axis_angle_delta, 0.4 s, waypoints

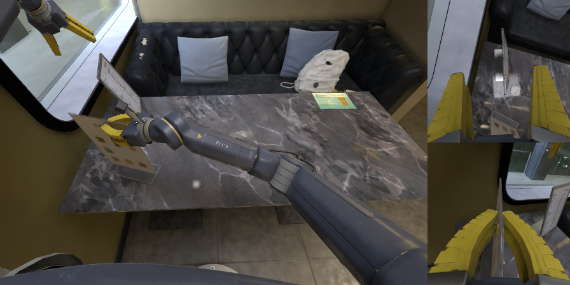R 465 387 294, 17 95 -25, 99 -16 4, 3. L 776 631 399, 47 5 -88, 46 -86 21, 110. Camera 96 9 729, 63 8 -77, 13 -99 0

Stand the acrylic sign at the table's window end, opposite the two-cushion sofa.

right position: -1.8 8.2 0.0; rotation: -0.03 -0.15 0.99 1.7; gripper: 0.0
left position: 0.0 0.1 0.0
